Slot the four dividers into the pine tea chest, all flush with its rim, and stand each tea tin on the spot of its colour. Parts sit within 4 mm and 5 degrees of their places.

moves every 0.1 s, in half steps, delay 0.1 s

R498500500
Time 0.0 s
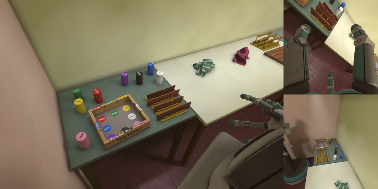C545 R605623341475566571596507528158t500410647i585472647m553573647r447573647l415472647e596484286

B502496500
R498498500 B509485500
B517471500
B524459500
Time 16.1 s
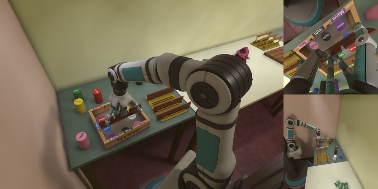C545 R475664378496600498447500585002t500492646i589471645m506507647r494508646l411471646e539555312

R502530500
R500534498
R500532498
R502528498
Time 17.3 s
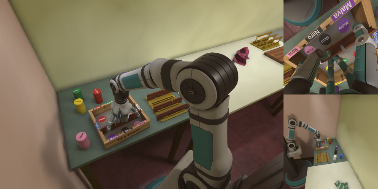C545 R475678378497600500447498585002t500492646i589471645m506507647r494508646l411471646e534557317

R502510500t500522484m486480483r511484487
R504502499t500508495m495493495r504494496
Rt500499500m500501500r500501500
R502490500
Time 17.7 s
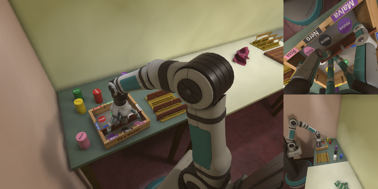C545 R475679378498600500447499585004t500491646i589471645m506509647r494509647l411471646e534557317

R502484500m500500499r500500499
R504468497500500498500t500500499m500500499r500500499
R507458493t500498499m501501499r499501499
R509468484500500498500t500493499i508497496m504505499r497505499l492497496
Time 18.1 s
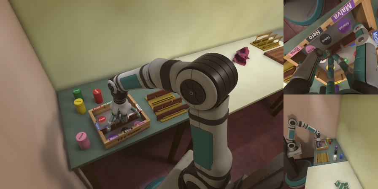C545 R476673377499600500447499585007t500489646i589471645m507510647r493510647l411471646e536556315

R513488480500500498500t500492501i513496493m504506500r496506500l487496492
R510506486i513496492l484495489
R505516495i513496491l485496489
R502516500i511496491l489496491
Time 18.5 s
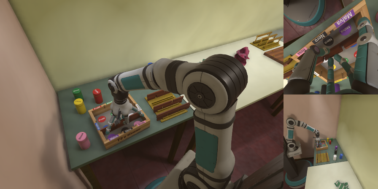C545 R477674374500600500447500585021t500482646i603467637m511515647r489515646l396466636e537555313

R502512500t500499500i509497493l493498494
R502510500i506498495l496498496
R502508500l497499498
hold
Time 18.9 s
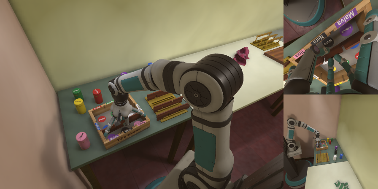C545 R477676375500600500447500585021t500481646i612463630m511515646r489515646l388463630e536556314

hold
R509492503
R520484509
R545480525500502500500
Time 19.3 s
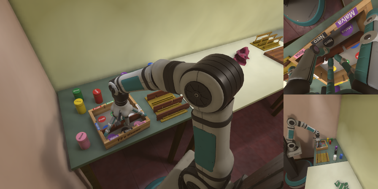C545 R479674375500600500447500585022t500481646i612463630m511515647r489515646l387463629e537556313

R570482540500504500500
R586486550500504500500
R591490553500506500500
R593494555500506498500
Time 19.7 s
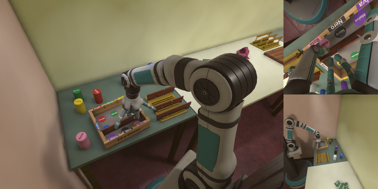C545 R495672385499600500450500587022t500481646i612463630m511515647r489515646l387463629e542555313

R595496556500506498500
R595498556502506500500
R595498554502506500500
R593500555
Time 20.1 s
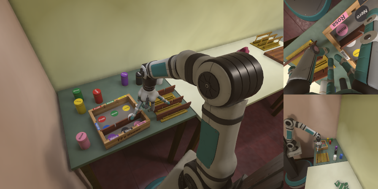C545 R512671396499600500453500588022t500481646i612463630m511515647r489515646l387463629e545555316

R593500555500504498500
R591500555
R589502553502504498500
R577504545
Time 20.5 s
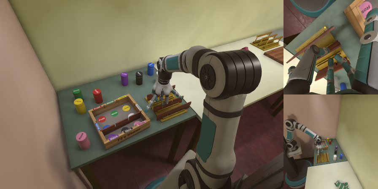C545 R534672409500600500456500590022t500481646i612463630m511515647r489515646l387463629e549557324

R563504536
R543506523
R527506514
hold
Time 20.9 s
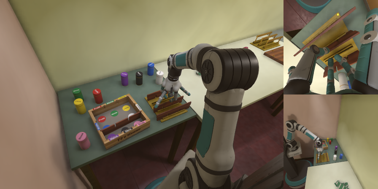C545 R544673415500600500456500590022t500481646i612463630m511515647r489515646l387463629e551558328

hold
R500498498
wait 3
R500498498
R498498498
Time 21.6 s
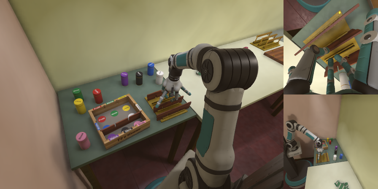C545 R544673415500600500456500590022t500481646i612463630m511515647r489515646l387463629e551558328

hold
R500500498
hold
hold
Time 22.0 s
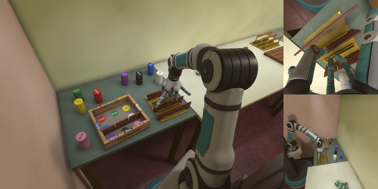C545 R544673415500600500456500590022t500481646i612463630m511515647r489515646l387463629e551558328

R502510498
R502524498t500501500m499499500r501499500
R502532498t500505500m497496500r503496500
R502532500
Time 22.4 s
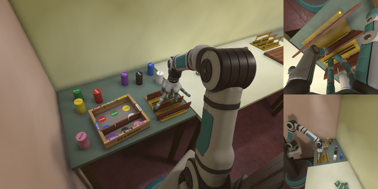C545 R544677415500600500456500590021t500481646i612463630m511515647r489515647l387463629e551559329

R502524500t500505500m497496500r503496500
R500514498t500505500m497496500r503496500
R500506498t500505500m497496500r503496500
Rt500505500m497495500r503496500
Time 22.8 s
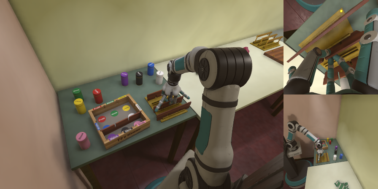C545 R544682415500600500456500590009t500488647i612463630m508511647r492511647l387463629e551560332

Rt500505500m496495500r504495500
Rt500505497m496495497r504495497
R502496498t500517488i496501504m490487488r510487489l503501502
R502484498t500527478i494502505m484479479r515479480l505502505
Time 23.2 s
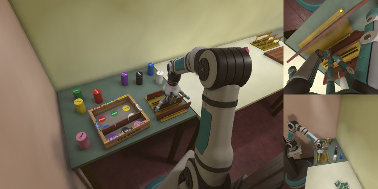C545 R544682415500600500456500590004t500491647i612463630m506508647r494508647l388463630e551560332

R500468498500498500500t500529476i494502505m483478478r516478479l506502505
R493444495500490500500i494502505r516478480l506502505
R480428491500480500500i494502505m484478480l506502505
R454430480500468500500t500527478i494502505l506502505
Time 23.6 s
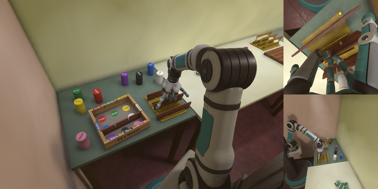C545 R543673415500600500452500588002t500492645i606466635m506508646r494508646l394466635e551559329

R430444470500456498500i494502504l506502504
R412464463500448498500
R404480460500444498500
R401490458500444500500i496501502l505502503
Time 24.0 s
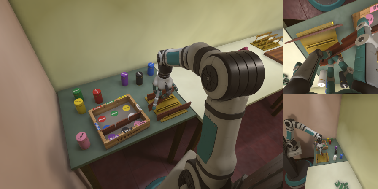C545 R524663407502600501423501563002t500492645i598468640m506508646r494508646l401468640e548555319

R401496458500444500500i495502503l506502504
R403498458500444500500
R403498458500442500500i495502503l504501502
R403498458500442500500
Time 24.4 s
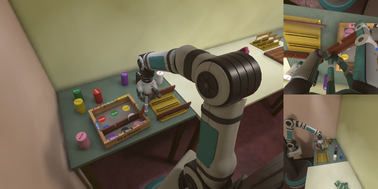C545 R506663399502600502405502531002t500492645i594469643m506508646r494508646l406470644e545555316

R402498460500444500500
R402498460500446500500l501500500
R403500458500446498500l502501501
R406500460500446498500
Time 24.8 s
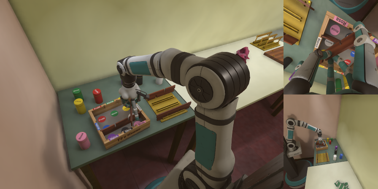C545 R482663390503600503401504485002t500492645i592470645m506508646r494508646l409470644e538556316

R408498461500448500500
R421498465500456500500
R436498473500464500500
R458498481500476502500
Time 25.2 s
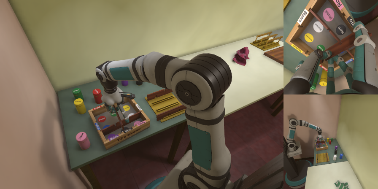C545 R465663382503600505412505453002t500492645i591470645m506508646r494508646l410471645e531558317

R476498488500486502500
R491498494
R498498498500498500500
R502498502
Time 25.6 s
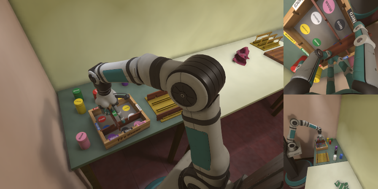C545 R461663380503600505415505448002t500492645i591470645m506508646r494508646l410471645e530558317

hold
hold
hold
R504498501
hold
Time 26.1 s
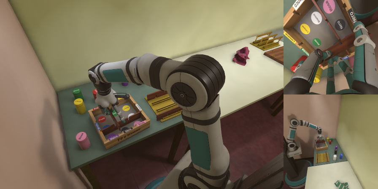C545 R461663381503600505415505447002t500492645i591470645m506508646r494508646l410471645e530558317

R504498501
hold
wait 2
R504504499501500504500
R504512499
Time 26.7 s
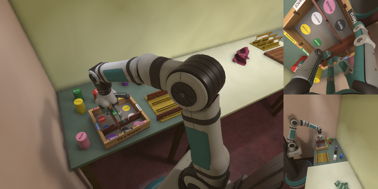C545 R461663381502600505415505447002t500492645i591470645m506508646r494508646l410471645e530558317

R504522499501500504500
R502532502
R502534500
R502532500
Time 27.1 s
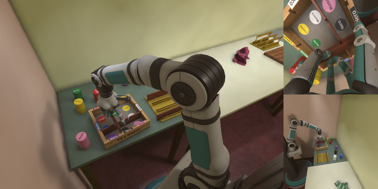C545 R461667381500600505415503448002t500492645i591470645m506508646r494508646l410471645e529558317

R502526498
R502520498498500502500
R504512497497500505500
R506508499497500505500
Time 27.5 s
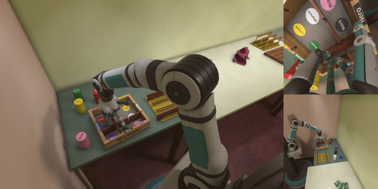C545 R461673381500600505415502447002t500492645i591470645m506508646r494508646l410471645e527560319

R506508499497500505500
R504510499
R502514502496500501500
R501514504496500499500t500521485m487482486r513483486l501500500
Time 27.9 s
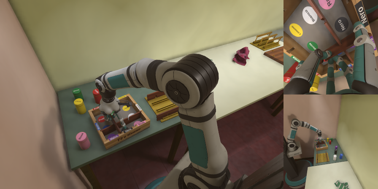C545 R461676381497600503415499447002t500492645i591470645m506508646r494508646l410471645e527560320

R501508504496500499500t500508496m496494496r505494496l501500500
R502498502t500499500m500500499r499500500l499500500
R502490500m500500499l499500500
R504484499t500500499m500500499r500500499
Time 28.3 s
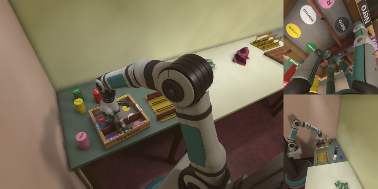C545 R461677381498600500415498447006t500490646i591470645m507509647r493509647l410471645e526561322

R508470499500500498500t500500499m500500499r500500499
R514458498t500498499m501502499r499502499
R523468494500500498500t500493499i507498496m503505499r496505499l493498496
R533486490500500498500t500492500i512496492m504506500r496506499l487496492
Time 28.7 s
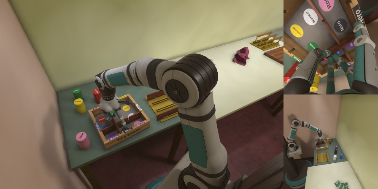C545 R463671381499600500415499447009t500489645i591470645m508510646r492510646l410471645e529559319

R525506494t500494501i513496492m503504501r497505501l484495489
R510516498i512496491l487496491
R502520500i511496491l489496492
R502518500i505498496l493497494
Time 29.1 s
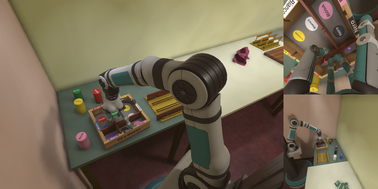C545 R467673380500600500415500447022t500481646i606466635m511515647r489516647l394466635e530559319

R504514499l496498496
R502512500i504499496l498499498
R502506500i503499497
Ri503499497r499500500
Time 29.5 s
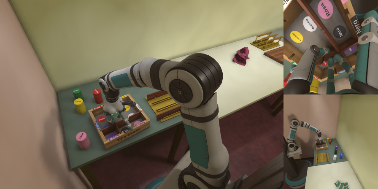C545 R467676380500600500415499447021t500481646i610464631m511514646r490515646l390464632e529559320

Rm500501500
hold
hold
R509494505500504498500m500502501
R519484513500512498500
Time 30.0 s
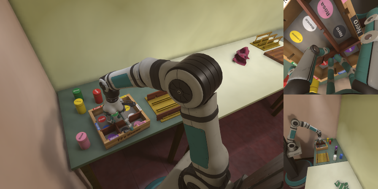C545 R467676380500600499414500448021t500481646i613463629m511515646r489515646l387463629e529559320

R540480534502528500500
R562482552502544500500m500499500
R577486566500554500500m500499500
R582490571500558500500
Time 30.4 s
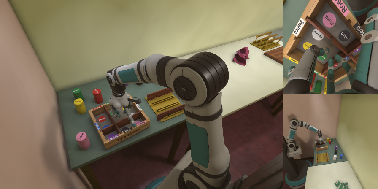C545 R476672388500600500405500470022t500481646i613463629m511516647r489515646l387463629e532558320

R584494573500560500500
R584496573500558500500
R583496571500558500500
R585498570502558500500
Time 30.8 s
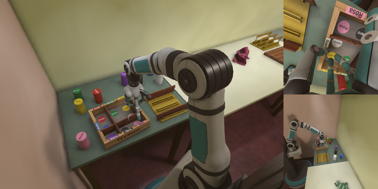C545 R493671404500600499401500513022t500481646i613463629m511515647r489515646l387463629e537559325

R583498571502558498500
R583498571502556498500
R583500571500556500500
R583500571500554500500
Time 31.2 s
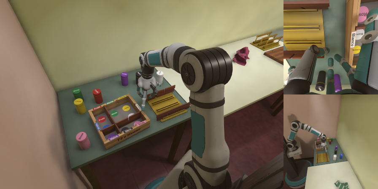C545 R513671421500600500418500557022t500481646i613463629m511515647r489515646l387463629e541562335

R582500571502554500500
R579502567502550500500
R569504559500544500500
R557504547500536498500
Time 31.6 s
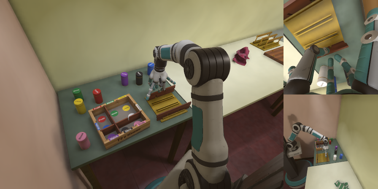C545 R529672435499600499444500583022t500481646i613463629m511515647r489515646l387463629e546567344

R538504532502524498500
R524504518502514500500
R509502506502506500500
hold
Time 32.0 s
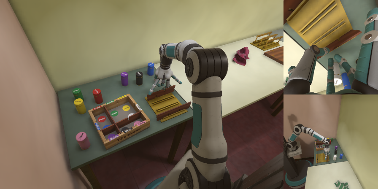C545 R535673441500600500455500589022t500481646i613463629m511515647r489515646l387463629e547570348

R500498498
hold
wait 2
R499498496
R497498496
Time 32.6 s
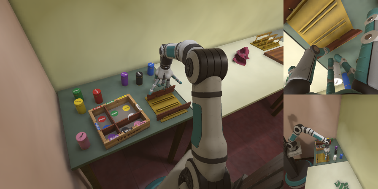C545 R535673441500600500455500589022t500481646i613463629m511515647r489515646l387463629e547570348

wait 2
R502498498
hold
R502504498
R502516498
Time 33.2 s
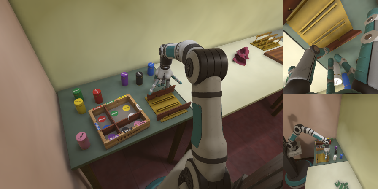C545 R535674440500600500455500589022t500481646i613463629m511515647r489515646l387463629e547570348

R502528498t500503500m498497500r502498500
R500532498t500505500m497495500r503496500
R500528498m497495500
R500520498t500505500m496495499r503496500
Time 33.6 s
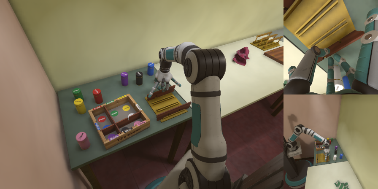C545 R535680440500600500455500589014t500485646i613463629m509512647r491512647l387463629e547571350

R502510498t500505500m496495499r503496500
Rt500505500m496495500r503496500
Rt500505500m497496500r503496500
Rt500499499m500500499r504495499
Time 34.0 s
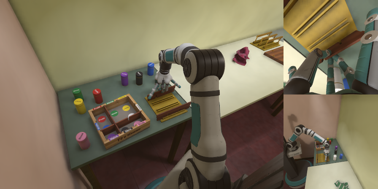C545 R535682440500600500455500589006t500489647i613463629m506509648r492510647l387463629e547572351

Rt500499499r505494501
R500490498t500514492i497501502m491488492r508490492l501501501
R500474498t500526483i494502505m485480484r513482483l504501504
R497452494500494500500t500532476i494502505m481475478r517478475l507502506
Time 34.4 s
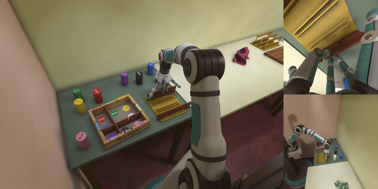C545 R535680440500600500455500589003t500491646i610464631m506507647r494507648l389464631e547571350

R490430490500482500500t500529477i494502505l508502506
R471426475500466500500i494502505r517477478l506502505
R447436454502450498500t500528478i494502505l506502505
R428456437502442498500i494502504m482475477l506502504
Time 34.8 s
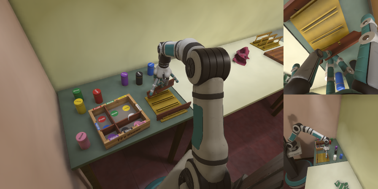C545 R529666435501600501435500576002t500492646i603466637m505508647r494507647l396466637e546565341

R423474432500440498500i494502504r517478478l504502503
R423488432500440498500i494502504
R423494432500438498500i493502504l503501502
R423496432500438498500i493502504r517478479l503501502
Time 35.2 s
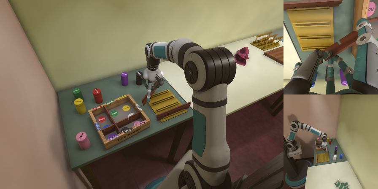C545 R512663421502600502409501541002t500492646i596469642m505508647r494507647l401468640e542560331

R425498434500440498500
R425498434500440500500i496502502m482474476
R426498436500440500500
R428498436500440498500
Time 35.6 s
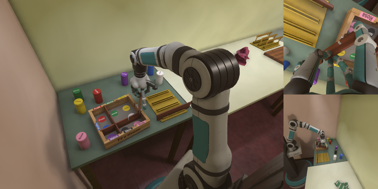C545 R496662407502600503400503497002t500492646i591471645m505508647r494507647l403469642e539558323

R430500437500440498500
R435498442500444500500
R447498450500454500500
R459498465500466500500
